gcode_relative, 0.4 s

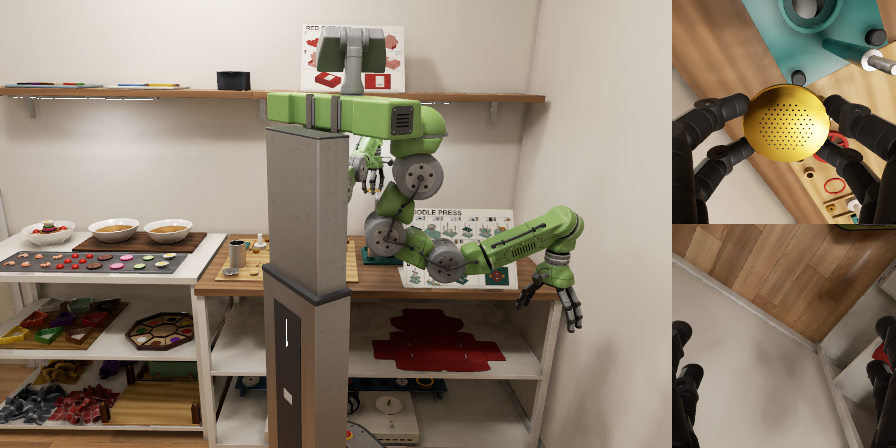R 379 -423 926, 0 0 -100, 0 100 0, 126, tips 18 -74 147, 18 74 147, -18 74 147, -18 -74 147. L 545 492 1063, -1 0 -100, -91 -41 1, 51, tips 19 35 146, 18 -32 146, -18 -30 146, -18 33 146. Base. Camera -741 -979 1522, 57 77 -30, 81 -59 1

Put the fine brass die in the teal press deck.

T2 G91 G1 X34.6 Y-61.0 Z5.5 A0.0 B0.0 C0.0 S36.0
